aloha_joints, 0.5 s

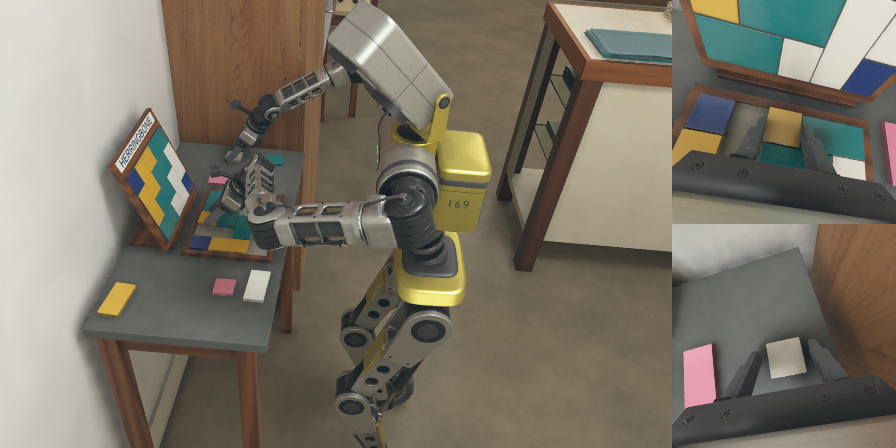R joints 86 69 -113 86 -111 31 35, 543 -444 24, 58 -3 -82, -5 -100 0, 66. L joints 71 -8 -95 69 -148 77 87, 532 -115 34, 64 0 -77, 0 -100 0, 47. Torso joints 436. Base. Camera 167 1082 1017, 2 -77 -63, -100 -7 6
[1.235, -0.143, -1.653, 1.198, -2.577, 1.335, 1.521, 0.43, 1.507, 1.210, -1.979, 1.504, -1.943, 0.548, 0.611, 0.60, 0.436, 0.000, 0.000, 0.000]

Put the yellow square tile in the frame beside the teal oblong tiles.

[1.233, -0.154, -1.654, 1.181, -2.574, 1.341, 1.519, 0.57, 1.501, 1.206, -1.979, 1.498, -1.942, 0.543, 0.611, 0.39, 0.436, 0.000, 0.000, 0.000]
